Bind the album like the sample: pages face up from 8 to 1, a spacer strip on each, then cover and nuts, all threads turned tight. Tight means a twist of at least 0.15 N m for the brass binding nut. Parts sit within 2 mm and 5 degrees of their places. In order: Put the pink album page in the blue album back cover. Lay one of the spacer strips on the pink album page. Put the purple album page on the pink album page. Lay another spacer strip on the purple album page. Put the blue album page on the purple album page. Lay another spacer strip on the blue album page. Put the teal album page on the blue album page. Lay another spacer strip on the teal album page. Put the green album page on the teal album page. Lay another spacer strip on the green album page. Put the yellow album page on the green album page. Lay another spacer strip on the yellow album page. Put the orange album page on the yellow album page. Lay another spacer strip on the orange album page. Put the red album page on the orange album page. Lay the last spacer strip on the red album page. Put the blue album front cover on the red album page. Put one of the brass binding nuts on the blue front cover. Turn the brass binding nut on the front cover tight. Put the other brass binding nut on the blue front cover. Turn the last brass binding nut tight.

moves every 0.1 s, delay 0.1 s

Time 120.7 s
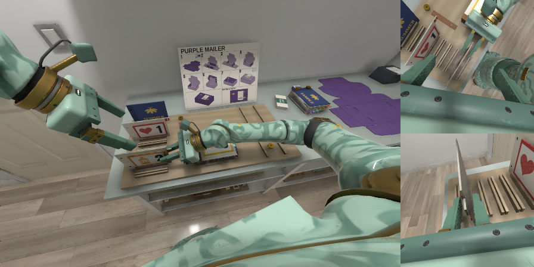C551 R464607309411542484481496598008e586578315 L454564305540588525552500415110e378517245 E479551

hold
R500498499
R502494500
R505488500
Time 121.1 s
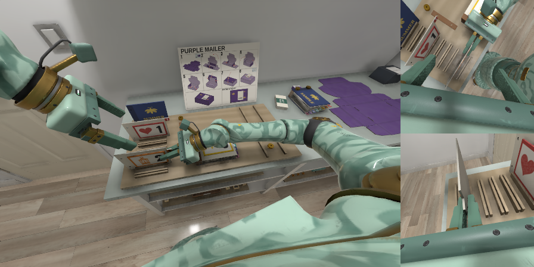C551 R465607309411542483480496598005e586578315 L454564305540588525552500415110e378517245 E479551

R513477502e513485502
R521469504
R530464506
R538463506
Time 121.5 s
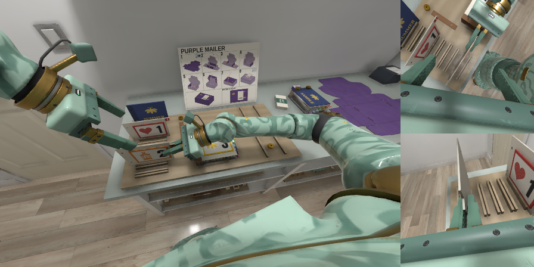C551 R471597310411542484481496598005e595570315 L454564305540588525552500415110e378517245 E479551

R545469508
R550477509
R554488510500500500500
R556496511498500499500
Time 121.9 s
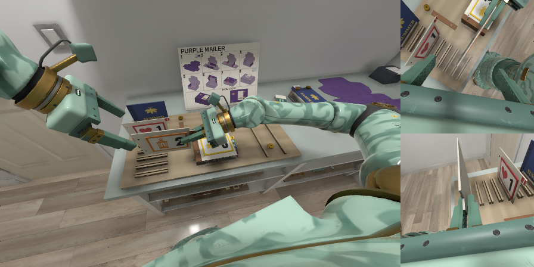C551 R490586314411542484481497598005e613558305 L454564305540588525552500415110e378517245 E479551

R550501511492500498500
R541503511485500496500
R529506510476501494500
R520508510469502492500
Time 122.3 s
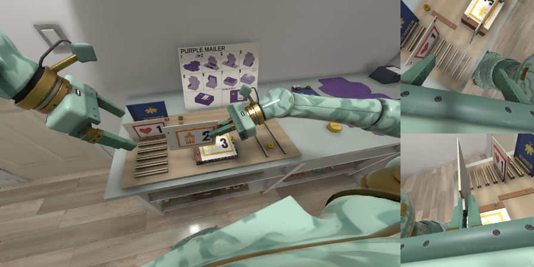C551 R509586319413543478482512598005e621551297 L454564305540588525552500415110e378517245 E479551

R515509510465502491500
R514509510463502491500
R513508509463502491500
R513508509463502491500
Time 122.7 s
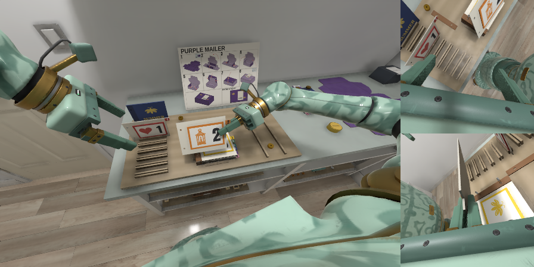C551 R516590323417539459489560579005e617555301 L454564305540588525552500415110e378517245 E479551

R513508510463502491500e486508514
R512507510463502491500e486509513
R512507511464502491500
R511508509466502491500
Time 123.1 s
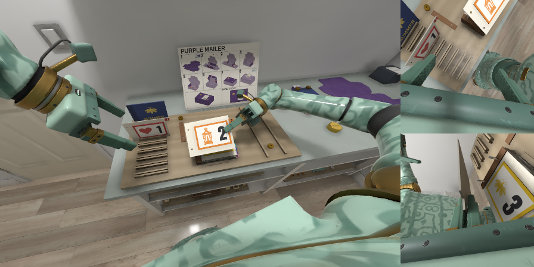C551 R521592327421525444502593538005e611559306 L454564305540588525552500415110e378517245 E479551

R509509508473502493500
R507510505480501495500
R504510503489500497500
R501508501496500499500
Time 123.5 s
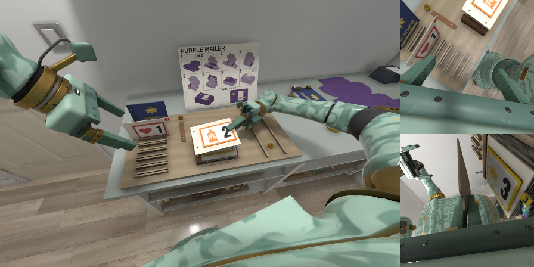C551 R525596331421511439513599502005e607564309 L454564305540588525552500415110e378517245 E479551

hold
R500501499
hold
hold
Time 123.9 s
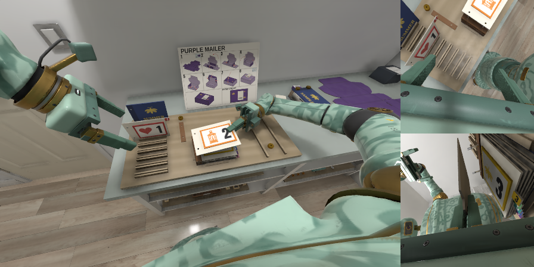C551 R525598331422511439513599501005e606564309 L454564305540588525552500415110e378517245 E479551

R500501499
R500504499
R500506499
R500508499500501500500
R500508499
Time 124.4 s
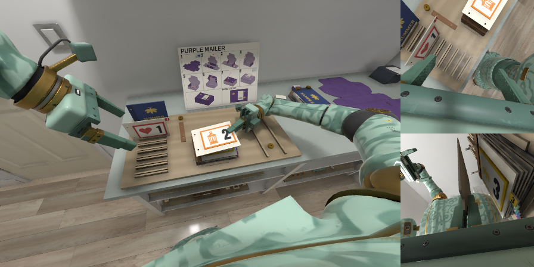C551 R525600331422511439513599501005e606565309 L454564305540588525552500415110e378517245 E479551

R500508500
R500510500
R500513499
R500512499
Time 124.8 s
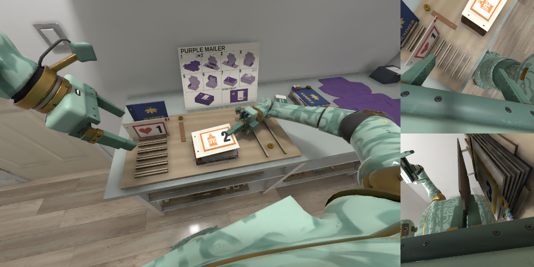C551 R525604331421511440513599501005e605567309 L454564305540588525552500415110e378517245 E479551

R500509499
R500505500
hold
hold
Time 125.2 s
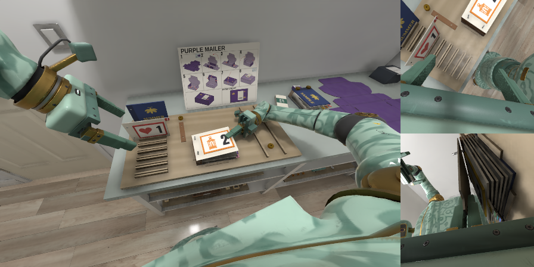C551 R524608331421511440513599501005e603568309 L454564305540588525552500415110e378517245 E479551

R500499499
R500499499500500500512
hold
hold
hold
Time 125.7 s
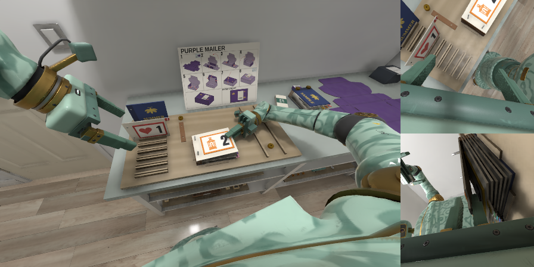C551 R524608331421511440513599501017e604568309 L454564305540588525552500415110e378517245 E479551

hold
R503500500
R507500501
R513500502
R519499504
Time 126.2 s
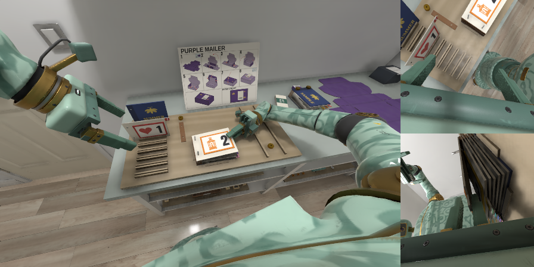C551 R527608331421511440513599501017e604568309 L454564305540588525552500415110e378517245 E479551

R526497505
R529493505501499500500
R526488506502499498500
R518483506503499495500
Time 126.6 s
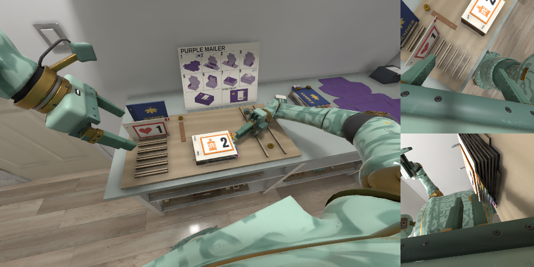C551 R538605334421512440514599502017e607565308 L454564305540588525552500415110e378517245 E479551

R500486507506498487500
R481492509511497479500
R464499512516497472500
R454504514519498468500e481484521
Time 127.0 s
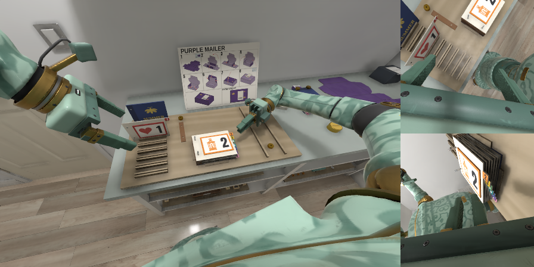C551 R532602337431542441540590518017e607558310 L454564305540588525552500415110e378517245 E479551

R448506515520500468500
R446506516521502469500
R444506517521505470500
R443506517521508472500
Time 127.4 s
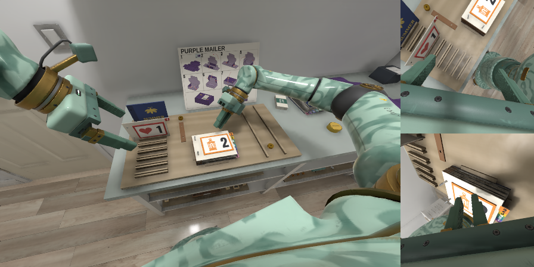C551 R510605344459583461574555539017e591553322 L454564305540588525552500415110e378517245 E479551

R443509517519512475500
R444513516517514477500
R447516515514516479500
R452516513512516481500
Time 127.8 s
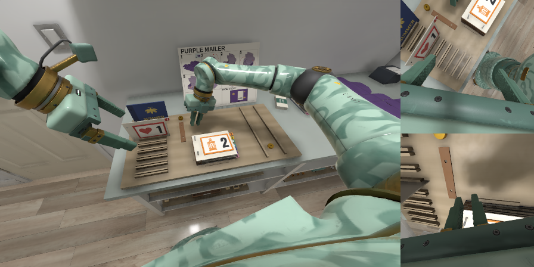C551 R488610352486598490593517532017e563549331 L454564305540588525552500415110e378517245 E479551

R464513509508513486500
R476509505505509491500
R489505502503505496500
hold
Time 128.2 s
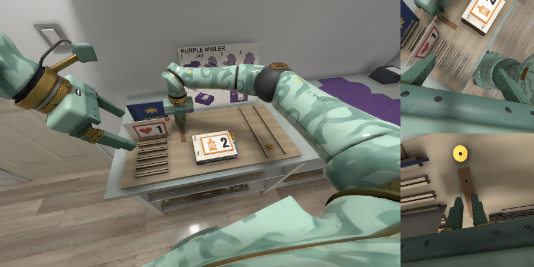C551 R476614355500600500598500520017e545548331 L454564305540588525552500415110e378517245 E479551

R501500499500501500500
R501500499
hold
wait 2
R502504499500499500520
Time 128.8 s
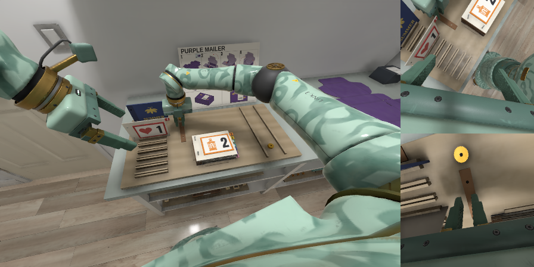C551 R476614355500600500598500519017e545548331 L454564305540588525552500415110e378517245 E479551

R503508499
R504513498
R503515498
R503515498
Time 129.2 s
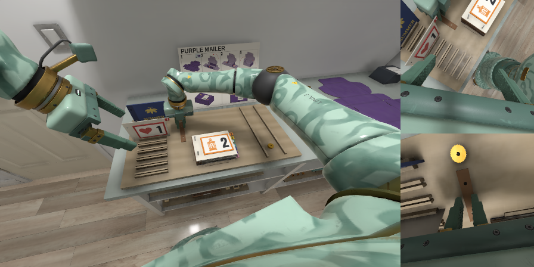C551 R478619354500600500598500520030e545551330 L454564305540588525552500415110e378517245 E479551

R502512499
R501509500
R500505500
hold
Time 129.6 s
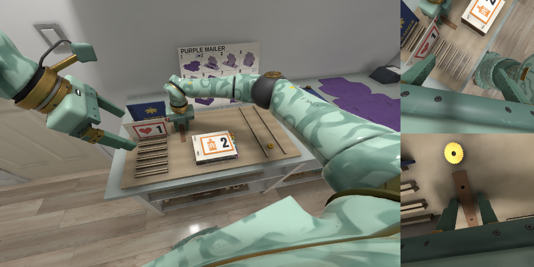C551 R478623354500600500598500520037e545553330 L454564305540588525552500415110e378517245 E479551

R500501499
hold
hold
R500501499500500500463
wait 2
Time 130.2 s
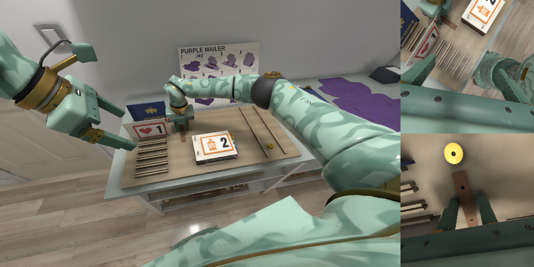C551 R478623354500600500598500520021e545553330 L454564305540588525552500415110e378517245 E479551

hold
R500498499
R500493499
R500484500
R500474500
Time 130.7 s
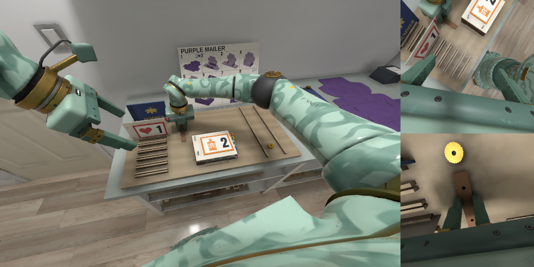C551 R478621354500600500598500520021e546551330 L454564305540588525552500415110e378517245 E479551

R501467498
R503461495499499500500
R508460487
R514462475498500500500
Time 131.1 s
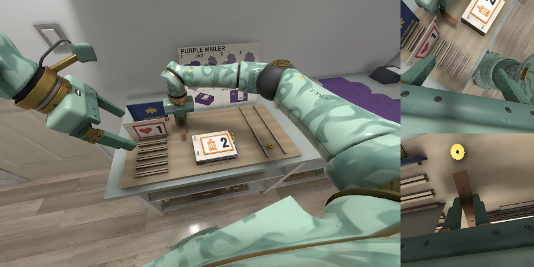C551 R479607353500600500598500520021e549543332 L454564305540588525552500415110e378517245 E479551

R522471464
R529482454
R530493452
R527501457500501499500
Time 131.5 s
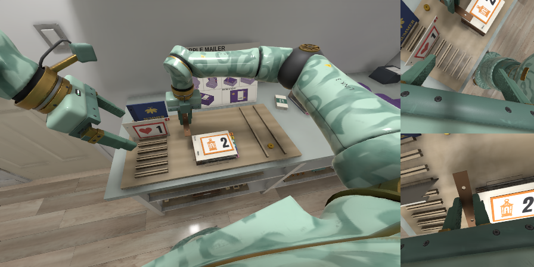C551 R489597337499600500598501520021e563538332 L454564305540588525552500415110e378517245 E479551

R520508468
R511515481
R504516492
R501513498
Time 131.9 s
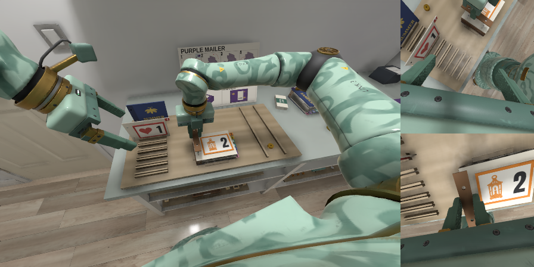C551 R496601327500600500598500519021e568542331 L454564305540588525552500415110e378517245 E479551

R501507499
R501503499
hold
hold
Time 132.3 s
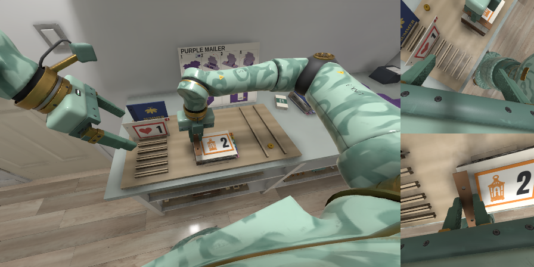C551 R496604326500600500598500519021e568543331 L454564305540588525552500415110e378517245 E479551

hold
R500501500
R500503500
R500506500501500499500
R500508500
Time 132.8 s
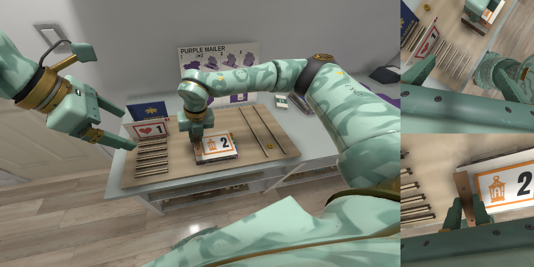C551 R496605326501600500598499519021e568543331 L454564305540588525552500415110e378517245 E479551

R500508500
R500507500
R500509500
R500511500
